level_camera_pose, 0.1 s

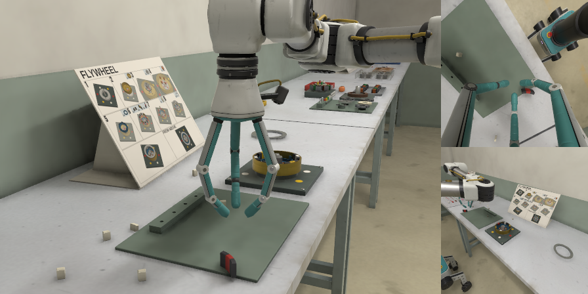R 25 278 662, 0 100 0, 2 0 -100, 28, tips 0 -20 199, 18 10 200, -18 10 199. Base. Camera 356, 0 26 96, 100 0 0
R506569416500600500502500400028t500500500i500500500m500500500 B500500500

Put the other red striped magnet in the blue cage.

R504574404499600499495499400028t500501500
